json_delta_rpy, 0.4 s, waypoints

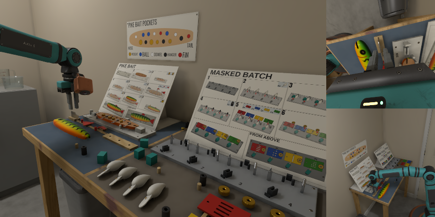R 648 -320 67, 0 0 -100, 69 -72 0, 16. Base. Camera -267 -637 300, 96 -11 -26, -11 -99 3

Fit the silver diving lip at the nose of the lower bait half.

{"arm": {"position": {"x": -0.6, "y": 1.2, "z": -28.2}, "rotation": {"roll": 0.1, "pitch": -0.2, "yaw": 0.0}}, "base": {"forward": 0.0, "left": -0.1, "turn_left": 0.0}}
